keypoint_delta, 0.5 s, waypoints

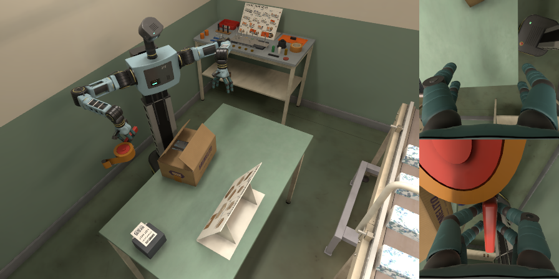R -541 1100 1102, 4 99 12, -95 0 30, 15, tips 18 -14 130, 19 17 130, -19 17 130, -19 -14 130. L 22 1030 1462, -2 98 -20, -74 12 66, 109, tips 19 63 131, 19 -63 131, -19 -63 131, -19 63 131. Base. Camera 1338, -4 72 70, 100 6 0

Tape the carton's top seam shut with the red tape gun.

R500509501486499503514499494t500529483i500456466m500456466r500542467 L500510501503499496497500502t500500501i500499500m500500501r500500500 B500500500
